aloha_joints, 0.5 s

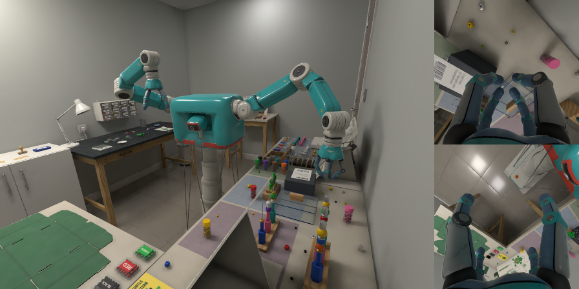R joints 107 36 -50 96 115 -114 2, 349 -60 398, 0 0 -100, 0 100 0, 126, tips 0 -73 123, 72 0 123, 0 72 123, -72 0 123. L joints 11 124 -56 89 -46 57 52, 227 699 133, -4 -2 -100, 10 99 -3, 24, tips 0 21 122, 16 0 121, 0 -16 121, -16 0 121. Torso joints 424. Base. Camera 1051 728 496, -81 -51 -29, -53 85 -5
[0.198, 2.166, -0.978, 1.562, -0.806, 0.989, 0.902, 0.19, 0.000, 0.021, 0.122, 0.016, 0.000, 0.121, 0.000, -0.016, 0.121, -0.016, 0.000, 0.121, 1.873, 0.631, -0.870, 1.677, 2.004, -1.988, 0.043, 1.00, 0.000, -0.073, 0.123, 0.072, 0.000, 0.123, 0.000, 0.072, 0.123, -0.072, 0.000, 0.123, 0.424, 0.000, 0.000, 0.000]

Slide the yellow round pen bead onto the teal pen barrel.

[0.227, 2.200, -1.312, 1.592, -0.646, 0.800, 0.402, 0.22, 0.000, 0.021, 0.123, 0.020, 0.000, 0.123, 0.000, -0.021, 0.123, -0.021, 0.000, 0.123, 1.873, 0.631, -0.870, 1.677, 2.003, -1.988, 0.043, 1.00, 0.000, -0.073, 0.123, 0.072, 0.000, 0.123, 0.000, 0.072, 0.123, -0.072, 0.000, 0.123, 0.424, 0.000, 0.000, 0.000]
